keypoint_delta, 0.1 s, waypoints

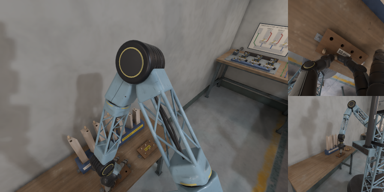R -174 866 277, 3 100 7, 29 -7 96, 7, tips 0 -17 176, 30 119 162, 0 14 178, -30 120 160. Base. Camera 908, 0 64 77, 100 0 0

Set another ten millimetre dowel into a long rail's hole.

R500497500502500507498501494t500504499i500499501m500495499r500492506 B500500500
